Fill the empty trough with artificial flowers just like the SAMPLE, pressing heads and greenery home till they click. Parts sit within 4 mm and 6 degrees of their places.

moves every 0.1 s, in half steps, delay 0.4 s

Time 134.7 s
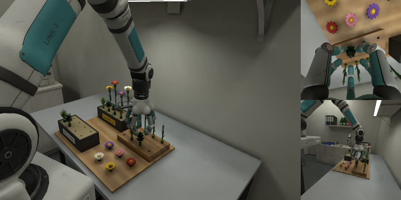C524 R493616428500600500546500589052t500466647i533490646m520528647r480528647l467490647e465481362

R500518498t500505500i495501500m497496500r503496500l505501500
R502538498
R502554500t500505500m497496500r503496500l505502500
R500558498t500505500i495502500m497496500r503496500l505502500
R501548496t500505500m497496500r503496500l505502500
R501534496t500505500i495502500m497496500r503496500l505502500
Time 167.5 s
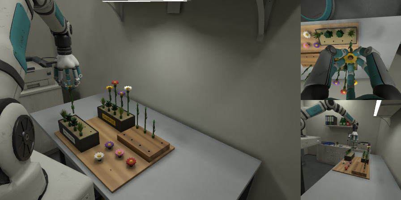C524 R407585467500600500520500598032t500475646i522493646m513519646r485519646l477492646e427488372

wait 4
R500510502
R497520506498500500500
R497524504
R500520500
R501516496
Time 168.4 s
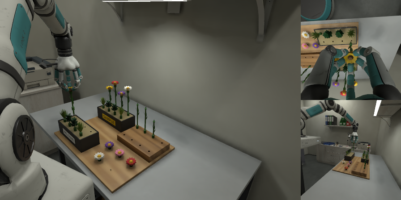C524 R407586467500600500520500598032t500475646i522493646m513519646r485519646l477492646e427489373

R501512496
R500510498
R502508498
hold
hold
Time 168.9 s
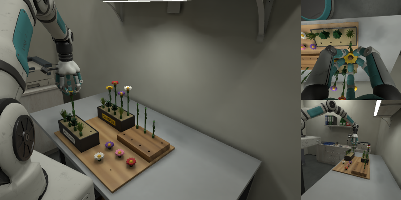C524 R407592469500600499520501598032t500475646i522493646m513519646r485519646l477492646e426493376

R501498496
hold
hold
R500510498
R500522498
R501522496
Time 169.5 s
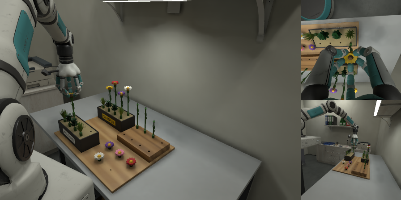C524 R407594469500600499520501598032t500475646i522493646m513519646r485519646l477492646e426493376

R501514496i480506489m486483488l521507488
R501510496
hold
R501506496
hold
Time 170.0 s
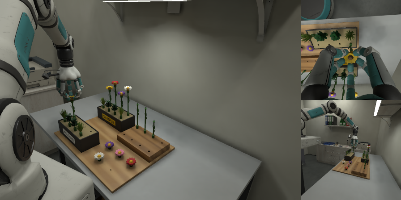C524 R407599469500600499520501598032t500475646i522493646m513519646r485519646l477492646e426495377

hold
R503504496t500512494i485505492m489487491r511486491l516505491
R503502496t500504499i495502498m496495498r504495498l506502498
R501500496t500499500i501500500m500501500r500501500l499500500
R501498496
Rm500500499r500500499
Rt500499500i501500500m500500499r500500499l500500499
Rt500497500i503499500m502502500r498502500l498499500
Rm502502500l497499500
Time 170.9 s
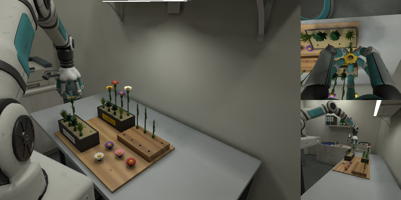C524 R407599469500600499520501598035t500474647i523493646m514520647r484520647l475492646e426495377

hold
Ri502499500m501502500r499502500l499499500
Ri502499500m501502500
hold
Rt500499500r500501500l499500500
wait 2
R503480496t500496500i504498500m503503500r498503500l496499500
R505462495i505498500m503504500r498504500
R519456483
R536464470
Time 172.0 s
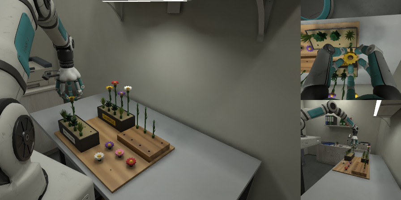C524 R407599469500600499520501598044t500470646i528491646m517524646r482524646l472491646e426495377

R559482455
R575504442
R582522435
R582534435
R580544439
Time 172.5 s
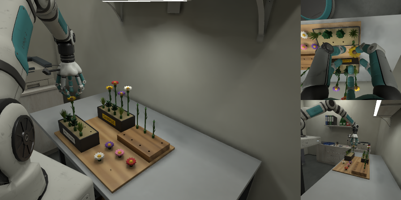C524 R411592465500600499520501598052t500466646i532489646m520528646r480528646l468490646e428489373

R577550440
R575554442502500500500
R573558444
R569564445
R564570448
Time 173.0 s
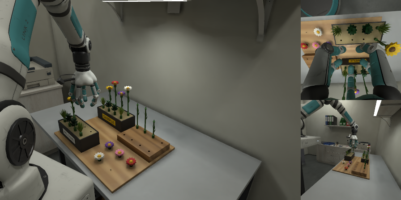C524 R432599450500600499520501598052t500466646i533489646m520528646r480528646l468490646e437479365

R554576457
R545574465
R528562477
R512544488
R503528494
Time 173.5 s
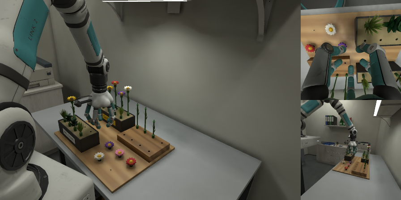C524 R452616435499600500520500598052t500466646i533489646m520528646r480528646l468490646e446480365

R501514496
R500504498
hold
hold
R500514498t500501500m499499500r501499500
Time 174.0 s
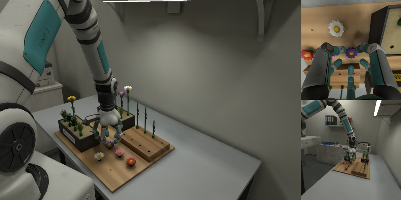C524 R458632430500600500520500598052t500466646i533489646m520528646r480528646l468490646e450486371

R498528500t500504500i497501500m497496500r502496500l504501500
R498526500
R500514498t500504500i497501500m497496500r502496500
Rt500504500i496501500m497496500r503496500l504501500
Rt500504500m497496500
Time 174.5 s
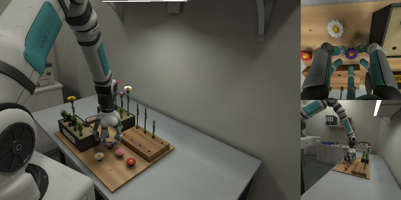C524 R458634430500600500520500598052t500466646i533489646m520528646r480528646l468490646e450488372

Rt500504500i496501500m497496500r503496500l504501500
Rt500504500i496501500m497496500r503496500l504501500
Rt500499500i496502500m500499500r501500500
Rt500499500l504501501
Ri496502500m500500499l499500500
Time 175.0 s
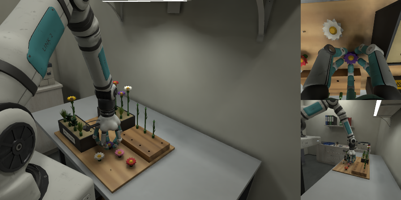C524 R458638430500600500520500598039t500473646i528490646m516522647r483522647l473491646e450490374

Rt500505499i496501499m496495498r504495498l504502498
R500496498t500510496i489504495m491488494r509488494l512504494
R500484498t500513495i485505492m489485492r511485492l516505492
R502466498
R512442500t500511495i486505492m490487492r510487492
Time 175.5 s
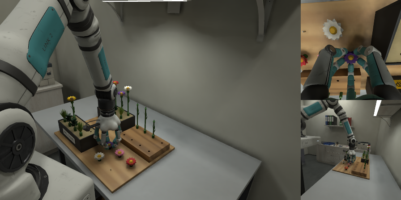C524 R458638430500600500520500598038t500473647i524492647m516521647r484522647l476492647e450490374

R526424504500502500500
R543418508500506500500m490487492r511486492
R557422510500506500500t500512494i486505492m490487491r511486491
R567426514500508500500
R572432517500510500500t500513494i485505492m489486491r512485490l512504493
